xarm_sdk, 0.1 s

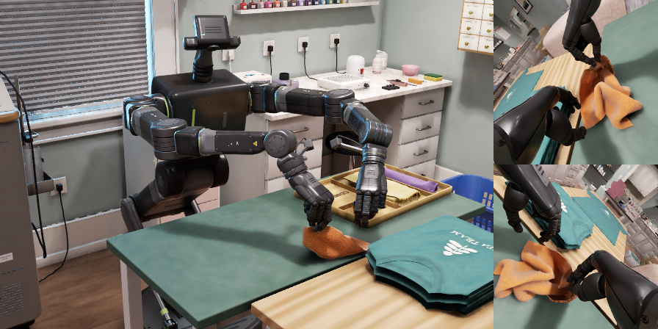R 724 -44 92, 0 0 -100, 94 34 0, 0, tips 14 37 125, 24 48 125, 6 50 124, -10 43 56, -22 42 51. L 725 106 79, 3 -2 -100, -70 71 -4, 36, tips 15 -21 125, 24 -72 126, 6 -72 125, -10 -40 66, -21 -39 59. Base. Camera 1764 -915 738, -79 51 -34, 54 84 1
right.set_servo_cartesian([723.9, -44.4, 91.9, -179.9, 0.2, 110.0])
right.set_gripper_position(0)
right.move_thumb(14.3, 37.1, 125.0)
right.move_index(23.6, 48.0, 125.0)
right.move_middle(5.7, 49.6, 123.7)
right.move_ring(-10.0, 43.0, 56.0)
right.move_little(-21.9, 42.0, 51.1)
left.set_servo_cartesian([725.2, 106.2, 78.8, -178.0, 0.1, -135.6])
left.set_gripper_position(317)
left.move_thumb(14.8, -21.3, 124.5)
left.move_index(24.2, -72.3, 125.9)
left.move_middle(5.8, -71.9, 125.0)
left.move_ring(-10.1, -40.0, 66.1)
left.move_little(-21.2, -39.0, 59.2)
base.move(0.0, 0.0, 0.0)

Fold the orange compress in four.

right.set_servo_cartesian([724.7, -44.7, 91.6, -179.9, 0.2, 110.0])
right.move_thumb(21.4, 82.3, 98.1)
right.move_index(16.7, 27.5, 113.8)
right.move_middle(4.4, 33.1, 112.6)
right.move_ring(-10.1, 43.2, 55.8)
right.move_little(-21.3, 41.1, 51.7)
left.set_servo_cartesian([729.8, 96.9, 46.4, -179.5, -0.1, -141.6])
left.set_gripper_position(322)
left.move_thumb(14.7, -21.2, 124.6)
left.move_index(24.7, -72.6, 125.6)
left.move_middle(5.8, -72.0, 124.9)
left.move_ring(-10.2, -39.9, 66.1)
left.move_little(-20.9, -39.0, 59.2)
